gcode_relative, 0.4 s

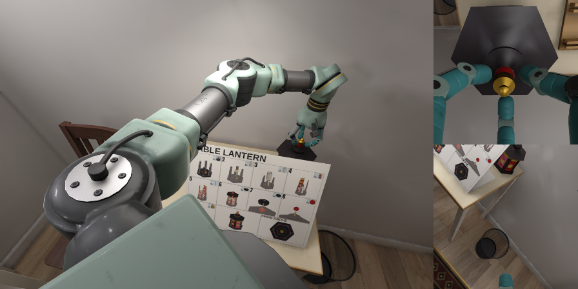R 380 -262 417, 34 78 -52, 92 -39 2, 142, tips 0 -82 147, 71 41 147, -71 41 147. L 628 273 193, 0 0 -100, -93 37 0, 32, tips 0 24 147, 21 -12 146, -21 -12 147. Base. Head 52 47. Camera 75 62 716, 41 54 -73, 79 -61 0

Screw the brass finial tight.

T2 G91 G1 X-0.4 Y-0.3 Z-0.3 A0.0 B0.0 C0.1 S29.9
T2 M100 (thumb) 0.0 -3.0 0.0
T2 M100 (index) -2.0 1.1 0.0
T2 M100 (middle) 1.8 1.2 0.0
